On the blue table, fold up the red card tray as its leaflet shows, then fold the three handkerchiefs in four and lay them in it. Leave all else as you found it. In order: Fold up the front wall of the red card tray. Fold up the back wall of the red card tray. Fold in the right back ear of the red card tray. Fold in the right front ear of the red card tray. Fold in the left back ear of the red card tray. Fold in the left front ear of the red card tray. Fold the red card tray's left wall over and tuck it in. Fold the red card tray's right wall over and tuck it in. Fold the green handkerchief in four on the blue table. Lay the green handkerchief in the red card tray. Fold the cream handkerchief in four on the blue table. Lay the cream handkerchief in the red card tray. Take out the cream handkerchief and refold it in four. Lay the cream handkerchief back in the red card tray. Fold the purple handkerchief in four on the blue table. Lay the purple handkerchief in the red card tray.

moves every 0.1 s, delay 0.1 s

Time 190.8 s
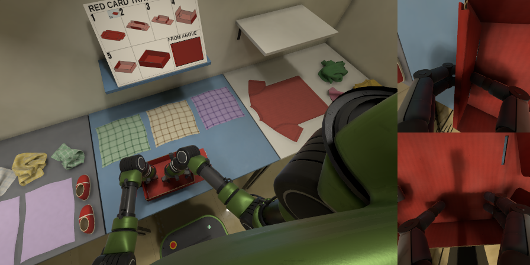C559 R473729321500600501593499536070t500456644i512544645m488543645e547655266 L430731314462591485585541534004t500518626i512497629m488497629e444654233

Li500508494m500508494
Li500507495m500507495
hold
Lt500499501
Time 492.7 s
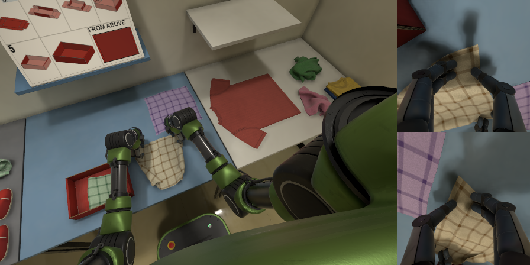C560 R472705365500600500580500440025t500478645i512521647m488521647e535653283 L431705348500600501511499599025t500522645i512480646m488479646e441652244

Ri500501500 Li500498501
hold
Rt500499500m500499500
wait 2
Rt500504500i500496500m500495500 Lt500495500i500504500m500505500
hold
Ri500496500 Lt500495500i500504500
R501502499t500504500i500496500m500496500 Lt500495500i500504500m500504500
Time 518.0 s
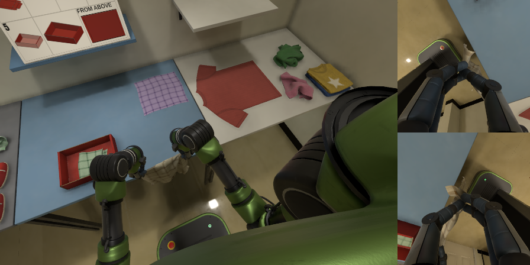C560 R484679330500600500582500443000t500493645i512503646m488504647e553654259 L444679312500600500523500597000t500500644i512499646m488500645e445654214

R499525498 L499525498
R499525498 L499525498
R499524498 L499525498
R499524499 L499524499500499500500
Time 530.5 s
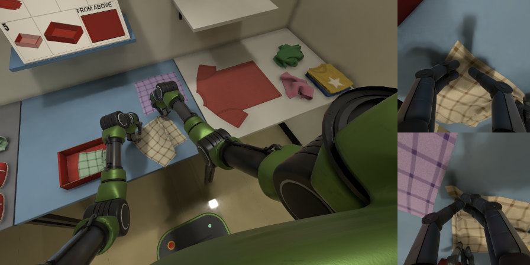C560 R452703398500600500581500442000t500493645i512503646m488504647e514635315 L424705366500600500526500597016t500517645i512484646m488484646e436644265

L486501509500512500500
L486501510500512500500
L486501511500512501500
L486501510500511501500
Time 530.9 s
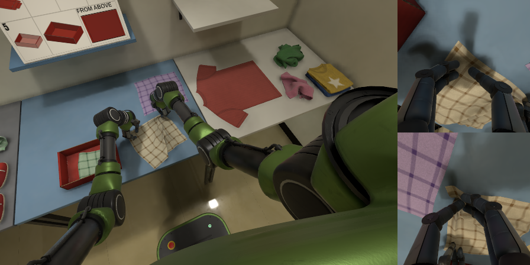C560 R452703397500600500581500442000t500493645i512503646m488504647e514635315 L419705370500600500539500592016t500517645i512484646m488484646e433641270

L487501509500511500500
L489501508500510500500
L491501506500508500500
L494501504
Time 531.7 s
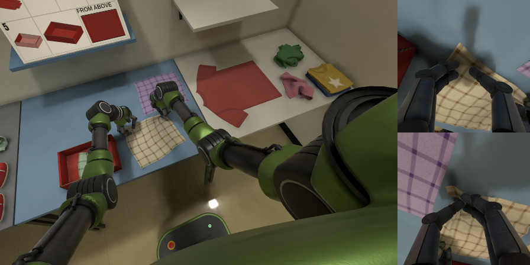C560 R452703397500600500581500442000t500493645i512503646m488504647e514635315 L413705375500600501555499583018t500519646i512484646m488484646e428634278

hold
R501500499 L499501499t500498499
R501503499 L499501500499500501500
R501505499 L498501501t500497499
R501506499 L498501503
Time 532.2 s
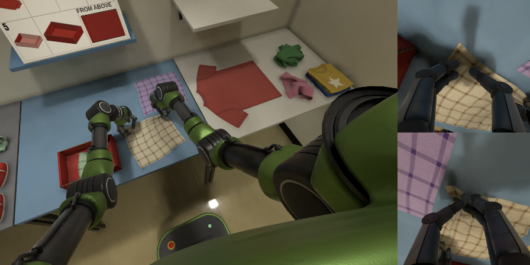C560 R453703397500600500581500442000t500493645i512503646m488504647e514636315 L413705376500600500555500583017t500518646i512484646m488484646e428634279

R502506498 L497501504499501500500
R502506498 L497501506499502500500
R501505498 L496501506
L496501506500501501500
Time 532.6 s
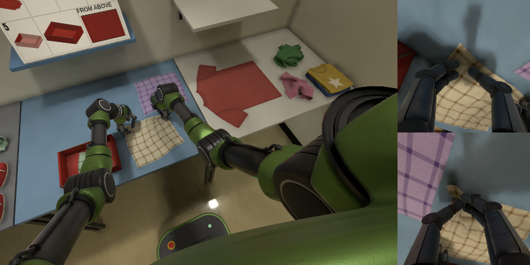C560 R453705397500600500581501442000t500493645i512503646m488504647e514635315 L412705378500600499557500582015t500516645i512484646m488484646e426630283

R501503498 L497501505500501501500
R501502498 L498501504i500500501
L499501502500501500500
Lt500501500
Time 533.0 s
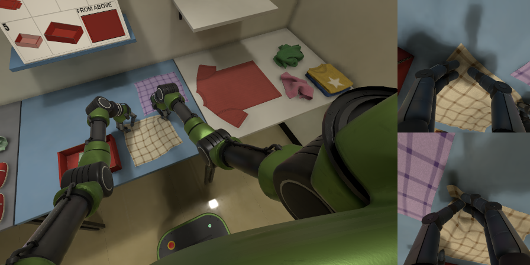C560 R453705397499600500581501442000t500493645i512503646m488504647e514636315 L411705380500600499558501582015t500516645i512484647m488484646e425627286

Lt500501501
hold
Lt500501501i500499500
hold
Rt500522487i500484491m500483490
Rt500507495i500497497m500497496 Lt500502501
Rt500490500i500513500m500513500 L500501498
R501501499t500484501i500515500m500518500
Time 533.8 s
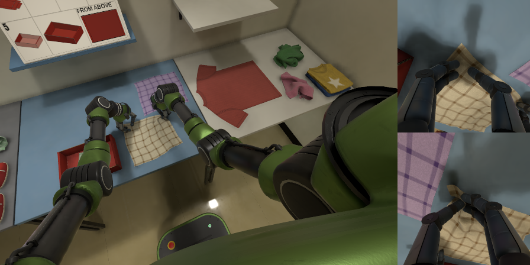C560 R453705397500600500581501442000t500493644i512504646m488505646e514636315 L411705380500600500558500581015t500516645i512484647m488484646e425627286

Rt500482502i500520501m500519501 Lt500503501
Rt500485501i500517501m500515501
Rt500489501i500513501m500510501
Ri500509501
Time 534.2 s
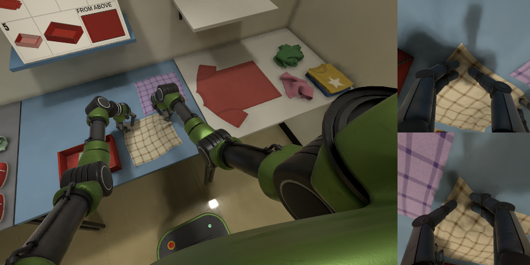C560 R453705397500600500581500442027t500477645i512521646m488522646e514636315 L411705380500600500558500581016t500516646i512484647m488484646e425627286

Rt500502500i500499500m500499500
Rt500512497i500491498m500491498
Rt500521493i500483496m500484496 Lt500503500
R500501498t500523490i500481494m500482494
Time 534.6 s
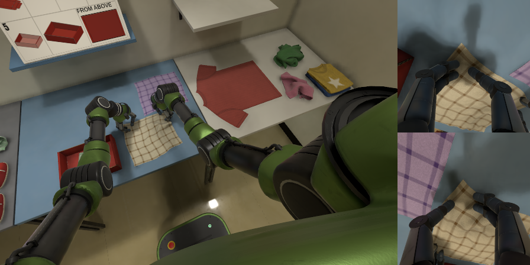C560 R453705397500600500581500442029t500477645i512523646m488523646e514635315 L411705380500600500558500581016t500517646i512484647m488484646e425627285

Rt500513495i500488497m500489497
Rt500485506i500510504m500510504 L501500498t500503501
Rt500480508i500515505m500515505
Rt500482507m500513504 Lt500499500i500502500m500502500
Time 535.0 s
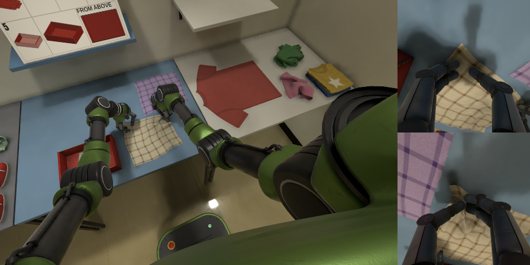C560 R453706397500600500581500442009t500487642i512513644m488514644e514636315 L411705380500600500558500582017t500518645i512484646m488484646e425628285

Rt500494502i500509502m500508502 Lt500495499i500504499m500504499
Rt500497501i500506501m500505501 L501500499t500494498
Rm500504501 Li500503499m500503499
Ri500504501 Lt500499500
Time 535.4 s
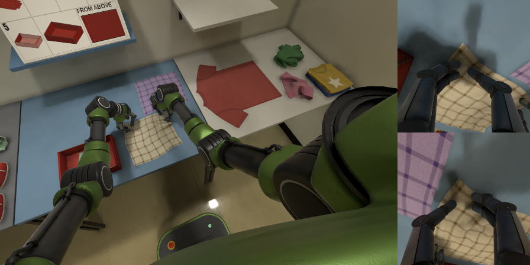C560 R453705397500600500581500442027t500478645i512522646m488521646e514636315 L411705380500600500558501582011t500514644i512487646m488487646e425628285

Rt500497501 Lt500501501
Lt500502501i500499500m500499500
Rt500496501 Li500499501m500499501
Ri500503502
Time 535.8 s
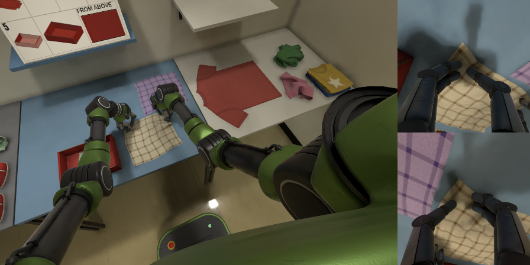C560 R453705397500600500581500442027t500478645i512522646m488522646e514636315 L411705380500600499558501581009t500514644i512488645m488488645e425627285

hold
hold
Rt500499500i500503501 Lt500501501
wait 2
R501501499
Rt500501500i500502501m500501501
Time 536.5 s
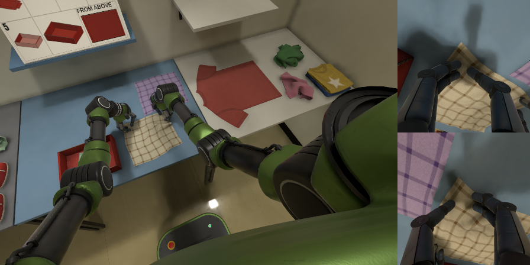C560 R453705397500600500581500442030t500476646i512523647m488523647e514635315 L411705380500600500558501581010t500514645i512487646m488487646e425627285

hold
R501501500500499500500
R501502501500498500500i500502500m500501500
R500501502500497500500m500499500
R500501504500496500500i500501500
R499501505500495500500
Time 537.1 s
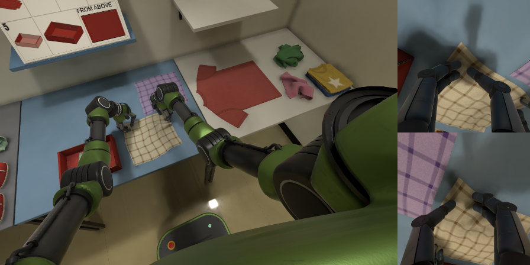C560 R453705398500600500582500443030t500477646i512524647m488523647e514635316 L411705380500600500558501581010t500514645i512487646m488487646e425627285

R499501506500494500500
R499501506500494501500i500499500
R500501505500495501500
R500501504500496500500i500498500
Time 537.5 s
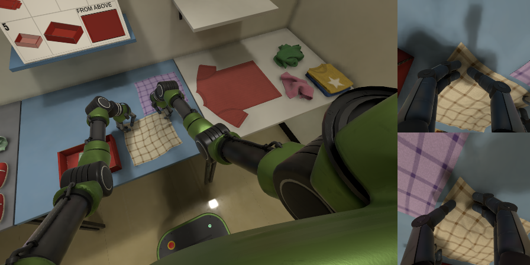C560 R452705400500600500586500450029t500477646i512524647m488522647e513632320 L411705380500600500558501581010t500514645i512487646m488487646e425627285

hold
Rm500500499
R501501500
hold
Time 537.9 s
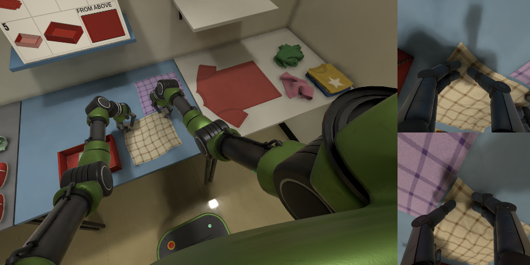C560 R452705401500600500588500452028t500477646i512522647m488522646e512630321 L411705380500600500558501581010t500514645i512487646m488487646e425628285

hold
R501498499t500499500 L500497498
R502496498t500498500 L501493498t500502500i500499500m500499500
R502491497i500501500 L501489496500499500500t500505500i500495500m500495500
R503487494t500499500 L503486494500497500500t500508500i500491500m500491500
R505487489500502501500 L504488489500492500500t500508500i500491500m500491500
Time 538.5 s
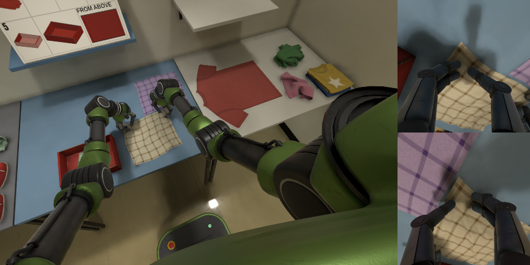C560 R452704401500600500588500452029t500476646i512522647m488522646e513631320 L411704379500600499558501582013t500516645i512486646m488486646e426629284

R506488485500505501500 L505490485500486500500
R508492482500507500500t500501500 L506493482500483500500
R508493481500508500500 L506495482500481500500
R508497480500508500500 L507497481500481500500
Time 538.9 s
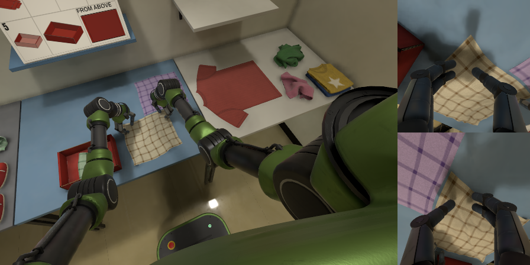C560 R454700396500600500585500447030t500476646i512523647m488522646e516638313 L413700374500600499544501590030t500524645i512477646m488477646e430637275

R508499479500507500500 L507499480500481500500
R508503479500507500500 L508501478500481500500
R509505479500507500500 L508503477500481501500
R508506481500506500500 L508505477500483501500
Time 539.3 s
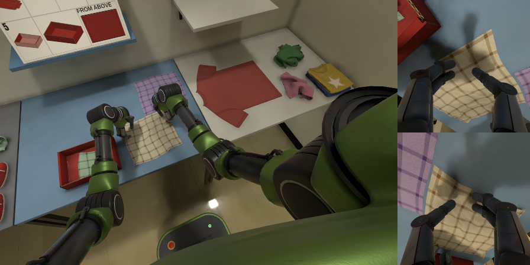C560 R457700389499600500580501439029t500476646i512523647m488522646e520643305 L415700368500600499521501598030t500524645i512477646m488477646e434643265

R507505483500505500500 L507505479500485501500
R505504487500504500500 L506504483500488500500
R504503490500503500500 L504503488500491500500
L502501493
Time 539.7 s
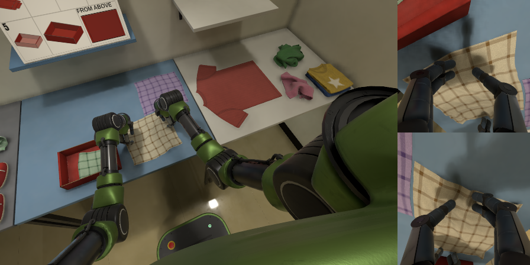C560 R459702384499600500576501435029t500476646i512523647m488522646e522646301 L417701361500600500504500600030t500524645i512477646m488477646e436647259

L501501496500498500500
hold
hold
hold
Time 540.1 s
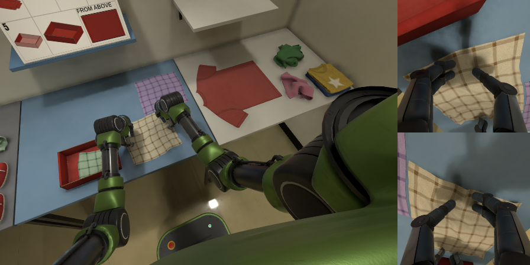C560 R459702383499600500575501434029t500476646i512523647m488522646e523646300 L417702360500600500501500600030t500524645i512477646m488477646e437647258

R499501498 L500501498
R498503497 L499502496
R498504496 L499504495
R498505496 L498504495
R498505497 L499505496
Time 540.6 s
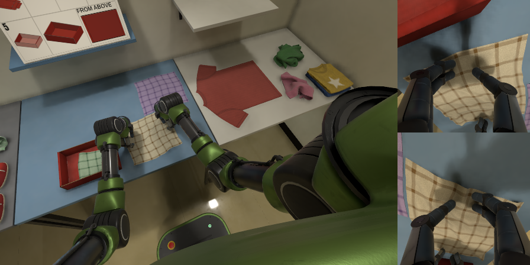C560 R459704382499600500575501434029t500476646i512523647m488522646e523646300 L417703359500600500501500600030t500524645i512477646m488477646e437648257

R499505498 L499505497
R500503499 L500504498
hold
hold
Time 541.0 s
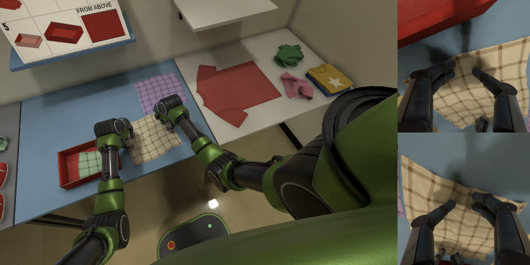C560 R458705382499600500575501434029t500476646i512523647m488522646e522646300 L417705358500600500501500600030t500524645i512477646m488477646e437648257

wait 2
R501501499 L501501500
R501502499 L501502500
L500503499
L500504499
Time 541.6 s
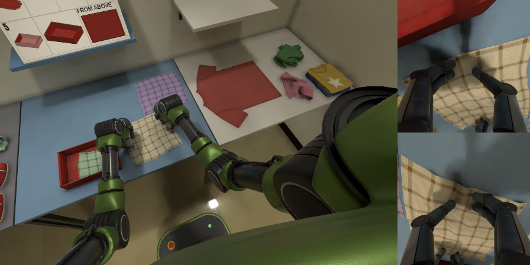C560 R458705382499600500575501434029t500476646i512523646m488522646e522646300 L417705359500600500501500600030t500524645i512477646m488477646e437648257

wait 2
Lt500501501i500500501
hold
Lt500497500i500503500m500503500
Rt500504500i500497501m500497501 Lt500493498i500506499m500506499
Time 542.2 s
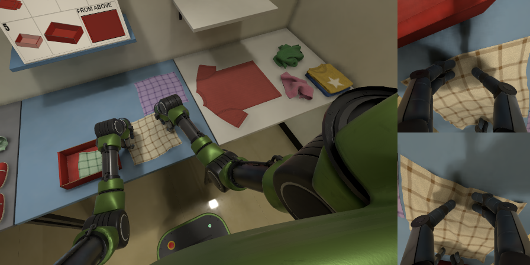C560 R458705382499600500575501434029t500476646i512523646m488522646e522646300 L417705359500600500501500600030t500523645i512477646m488477646e436648257

Rt500505500i500496500m500496500 Lt500484494i500513496m500513496
R500502499t500505500i500495500m500496500 Lt500477490i500518494m500518494
Rt500505500i500495500m500495500 Lt500480491i500517494m500517494
Rt500505500 Lt500486494i500513496m500513496
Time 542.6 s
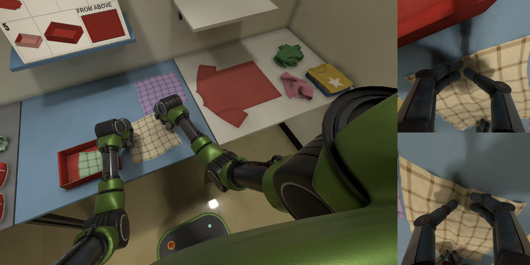C560 R458705382499600500575501434021t500481646i512519646m488519646e522646300 L417706359500600499501501600000t500505638i512491642m488491642e436648257

R501502499t500505500i500496500m500496500 Lt500491497i500510497m500510497
Rt500505500i500496500m500495500 L501501499i500510497m500510497
Rt500505500i500496500 L501502499t500490495i500510496m500511496
R501503499t500505500i500496500m500496500 L500504499t500489495i500511496m500511496
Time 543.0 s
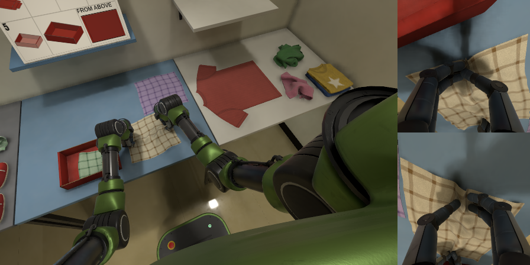C560 R458705382499600500575501434011t500486646i512514646m488514646e522646300 L417706359500600500501500600000t500503639i512494642m488494643e437648257

Rt500505500i500496500m500495500
Rt500505500i500496501 L500503499
Rt500506499i500496500m500495500 Lt500488494i500511495m500512495
Rt500506500i500496500m500495500 Li500512495
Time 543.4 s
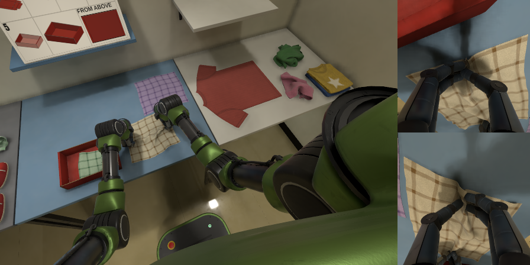C560 R458705383499600501575501434000t500492646i512509646m488509647e522646301 L416706359500600500501500600000t500503640i512494643m488494643e436648257

Rt500505500i500496500m500495500 L500503499t500487494
Rt500505500i500496500m500495500
R502504498t500502500i500494500m500494500 L501502499t500487493
Rt500502499m500498499 Lt500487493i500513495m500513495
R502504498i500495499 L500503499i500513494m500513494
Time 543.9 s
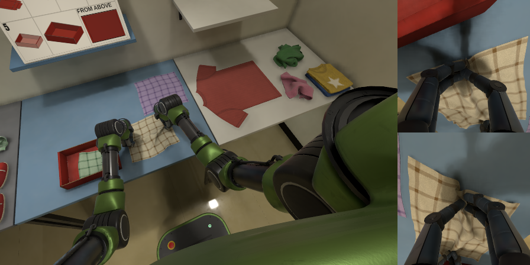C560 R458705383499600501575501434000t500494647i512508648m488507648e522646301 L416706359500600500501500600000t500502640i512494643m488494643e436648257

R501504499t500514494i500491496m500490496
R501503499t500523488i500485492m500482492 Lt500486492i500513494m500513494
Rt500529482i500479488m500477488
hold
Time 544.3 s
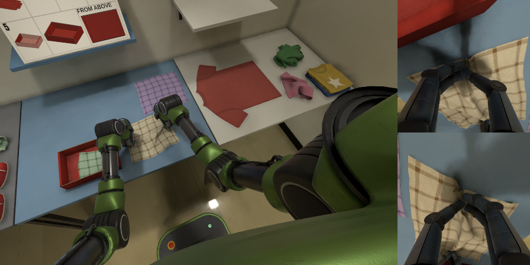C560 R458705383499600501575501434000t500494646i512506647m488505647e522646300 L416706359500600500501500600000t500503640i512495644m488494644e436648257

L501502499
R501503499
hold
L500503499
hold
hold
R501504499
hold
hold
R501503499
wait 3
L501502499
hold
hold
R501502499 L500501499
R501500499 L500498500
R501496499500501499500 L500495501
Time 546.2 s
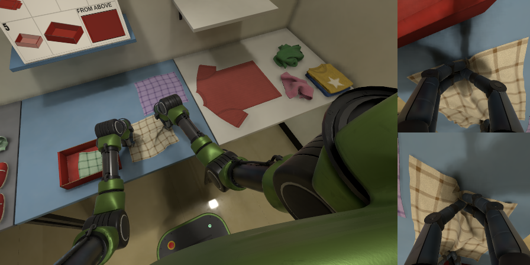C560 R458705383499600500575501434000t500495646i512506647m488505647e522646300 L417706359500600500501500600000t500503640i512495644m488495644e436648257

R501492500 L500491502
R500489501500500499500 L499487503
R499486502 L498485504
R498485503 L497484505
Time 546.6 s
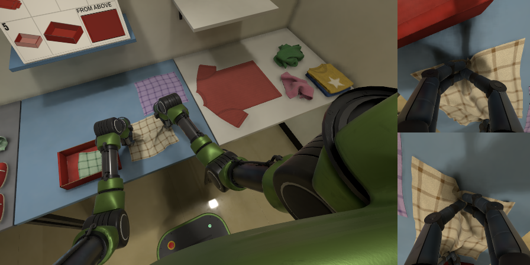C560 R458703382500600500575500434000t500495646i512505647m488505647e522646300 L417703359500600500501500600000t500503640i512495644m488495644e436647258

R498486504500499500500 L497484506
R498486504 L497485507500501500500
R498486505500499500500 L497485507
R498485505500499500500 L497485507
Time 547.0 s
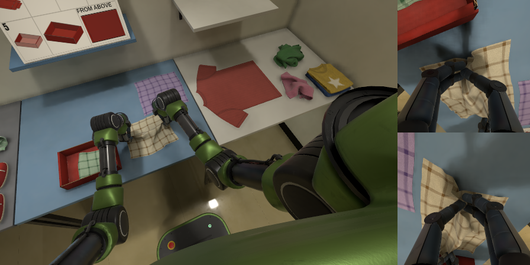C560 R457698384500600500576500434000t500495646i512505647m488505647e521645302 L415698362500600500502500600000t500503640i512495644m488495644e435646260

R498486505500499500500 L497485507
R499487503 L497486506
R499488503500499500500 L498488505
R499490502500499500500 L498490504
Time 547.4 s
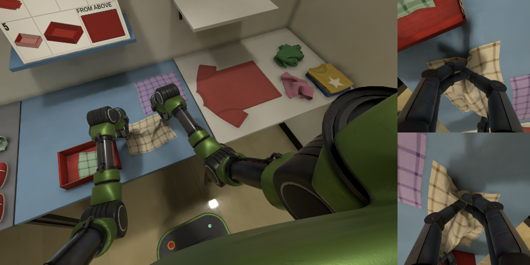C560 R457694386500600500576500435000t500495646i512505647m488505647e520644303 L414694364500600500502500600000t500503640i512495644m488495644e435645263

R499493502 L499493503500501500500
hold
hold
hold
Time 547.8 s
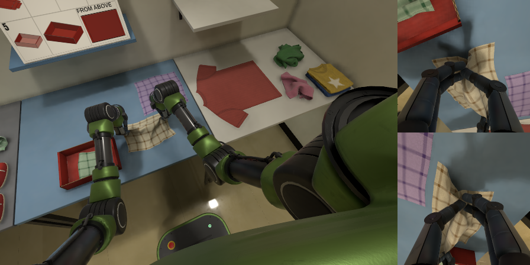C560 R456691387500600500577500436000t500495646i512505647m488505647e519643304 L414691365500600500503500600000t500503640i512495644m488495644e434644264

hold
R500497500 L500497500
R499495501 L499495502
R498492504500499500500 L498492504
R498490505 L497490506
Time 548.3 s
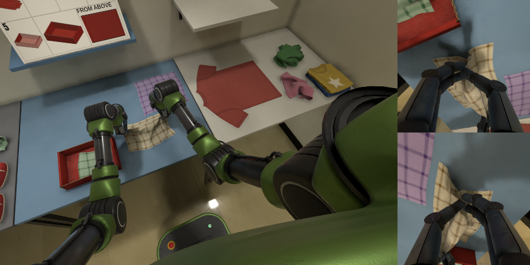C560 R456690387500600500577500436000t500495646i512505647m488505647e519642305 L413690366500600499503501600000t500503640i512495644m488495644e434643265

R497487507 L496487509
R497484508 L495484510501501500500
R497483509500499500500 L495483510
R497483509 L494483510500501500500
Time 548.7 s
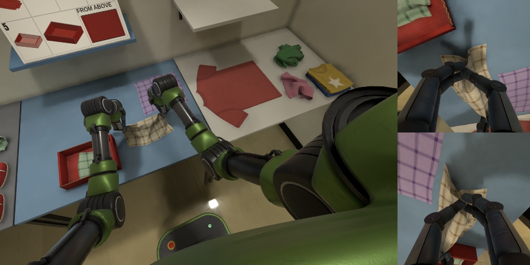C560 R455685390500600500577500437000t500495646i512505647m488505647e517640308 L412685370500600500504500600000t500503640i512495644m488495644e433641269

R496483509500499500500 L494484510500501500500
R496484509500499500500 L494484511
R496484510 L495484511500501500500
R496484510500499500500 L495484511
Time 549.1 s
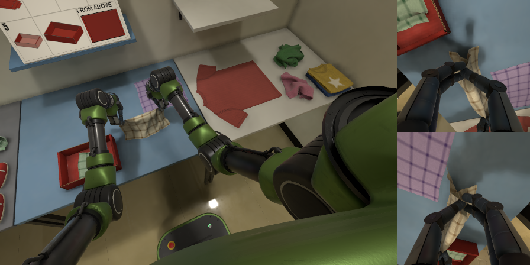C560 R453680394500600500578500438000t500495646i512505647m488505647e515638312 L410680374500600500505500600000t500503640i512495644m488495644e431638273

R496485509 L495485510500501500500
R497487508500499500500 L496487508
R498490506 L497489506
R498492504 L498492504
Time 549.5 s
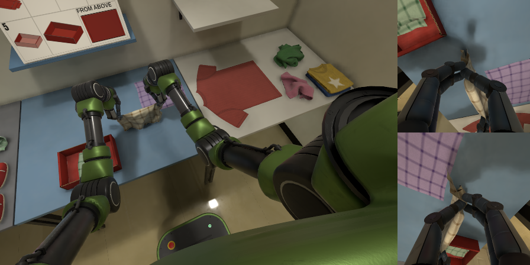C560 R452676397501600500579499439000t500495646i512505647m488505647e513635315 L408676377500600500505500600000t500503640i512495644m488495644e430636277

R499495502 L499495502
L500498500500501500500
hold
hold
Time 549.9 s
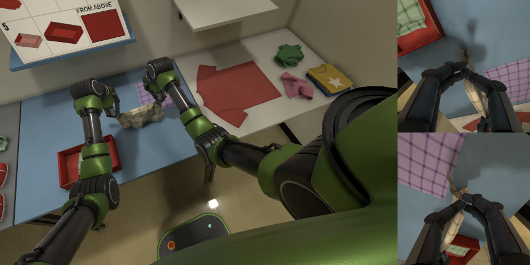C560 R451674398501600500579499439000t500495646i512505647m488505647e513634316 L408674378500600500506500600000t500503640i512495644m488495644e429634278

hold
hold
hold
hold
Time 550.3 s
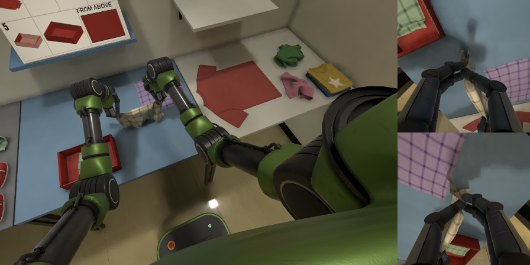C560 R451674398500600500579499439000t500495646i512505647m488505647e513634316 L408674378500600500506500600000t500503640i512495644m488495644e429634278

hold
hold
hold
hold
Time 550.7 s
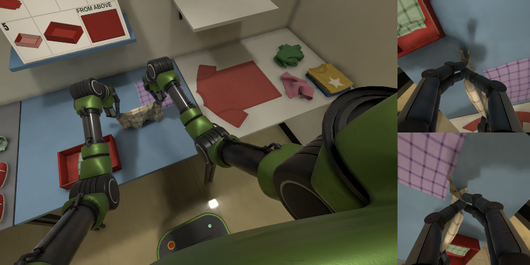C560 R451674398500600500579499439000t500495646i512505647m488505647e513634316 L408674378500600500506500600000t500503640i512495644m488495644e429634278

hold
hold
hold
hold
